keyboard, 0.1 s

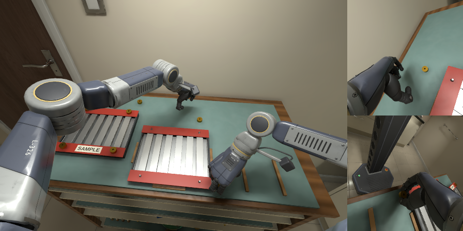R 154 547 210, 0 100 0, -78 0 -62, 17, tips 15 29 124, 23 60 125, 6 61 126, -9 40 57, -21 40 52. L 56 497 539, 0 100 -1, -65 -1 -76, 33, tips 16 -13 109, 15 -80 110, 6 -44 74, -10 -40 66, -21 -39 60. Base. Camera 1456, 0 72 69, 100 0 0

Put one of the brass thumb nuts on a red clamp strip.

R> a12 r13 w3 e3 x15 thumb 0 2 -1 index 0 -1 0 middle 0 -1 -1
